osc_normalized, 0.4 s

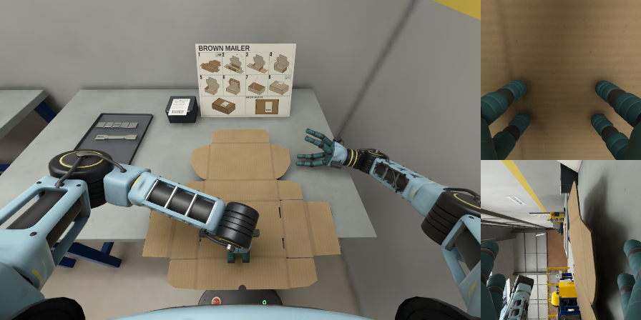R 567 -229 932, 30 95 -1, -1 -1 -100, 112, tips 19 -66 131, 19 66 131, -19 66 131, -19 -66 132. L 279 4 867, 16 0 -99, 99 0 16, 63, tips 19 39 131, 19 -39 131, -19 -39 131, -19 39 131. Base. Head 0 52. Camera 127 -1 1432, 61 0 -79, 0 -100 0

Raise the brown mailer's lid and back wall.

[-0.005, 0.384, 0.008, 0.000, 0.000, 0.000, -1.00, 0.000, 0.000, 0.000, 0.000, 0.000, 0.000, 0.000, 0.000, 0.000, 0.000, 0.000, 0.000, 0.001, 0.000, -0.003, -0.009, 0.016, 0.000, -0.12, 0.000, 0.000, 0.000, 0.000, 0.000, 0.000, 0.000, 0.000, 0.000, 0.000, 0.000, 0.000, 0.000, 0.000, 0.000, 0.000, 0.000]
